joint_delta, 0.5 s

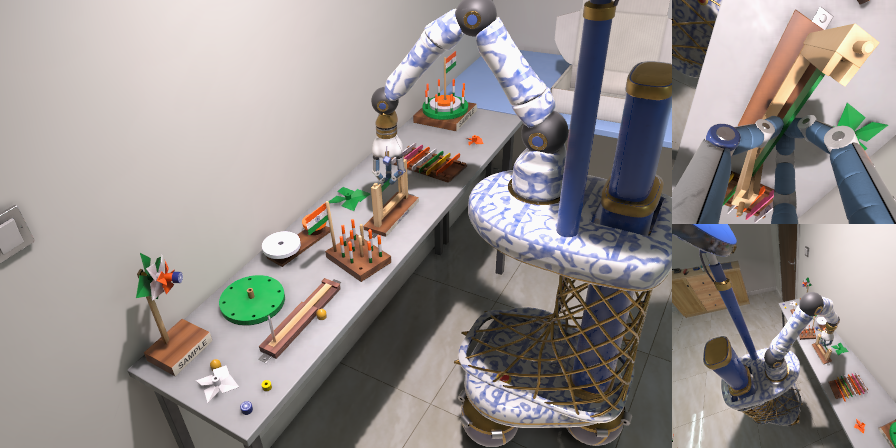R joints 0 28 14 113 -9 39 20, 472 87 130, 0 2 -100, 100 -2 0, 0, tips 0 -9 145, 5 4 145, -5 4 145. Torso joints 525. Base. Camera -322 1402 1106, 49 -64 -59, -83 -54 -11

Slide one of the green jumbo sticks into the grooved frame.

R477580473512475407520536t500527481i469481470m531480468 B500500500
